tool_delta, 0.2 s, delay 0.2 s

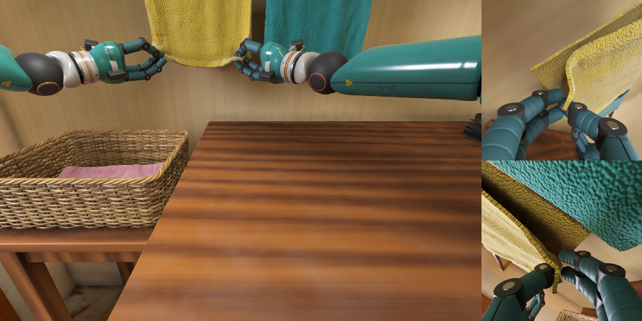R 1 -7 602, -67 -12 74, 37 80 47, 0, tips 0 -7 146, 12 5 147, -12 6 148. L -201 -10 594, 67 -14 73, 34 -81 -47, 0, tips 0 5 146, 12 -6 147, -12 -4 146. Base. Head 0 24. Camera 956, 0 41 91, 100 0 0

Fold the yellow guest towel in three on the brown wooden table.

R493493491499500504500t500527483i500479489m500478488 L494508491503500494500t500474484i500522489m500519490
